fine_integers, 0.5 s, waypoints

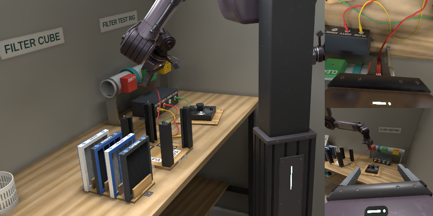R 325 -210 1045, 33 94 -7, 93 -32 17, 110. L 408 362 984, 31 40 -86, -79 62 0, 11. Base. Camera -1189 544 1425, 93 -14 -33, -18 -98 -8
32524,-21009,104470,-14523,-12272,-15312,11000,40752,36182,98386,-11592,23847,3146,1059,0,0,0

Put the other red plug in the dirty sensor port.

32432,-20935,104503,-14514,-12287,-15322,11000,42039,37672,98056,-11577,23838,3111,33,-13,-2,0
